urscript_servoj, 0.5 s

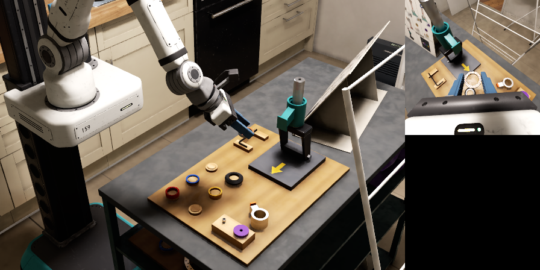R joints -4 27 120 90 30 53, 608 153 209, 44 53 -72, 76 -64 0, 39. Torso joints 568. Base. Camera 1266 -724 969, -55 60 -58, 74 67 -2
servoj([-0.0781, 0.4686, 2.0869, 1.5757, 0.5149, 0.9323])
rq_move(164)
set_torso([0.568])
set_base([0.000, 0.000, 0.0000])

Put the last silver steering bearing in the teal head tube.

servoj([-0.2332, 0.4251, 1.8718, 1.1531, 0.5634, 1.4277])
rq_move(187)
set_base([0.000, 0.000, -0.0001])
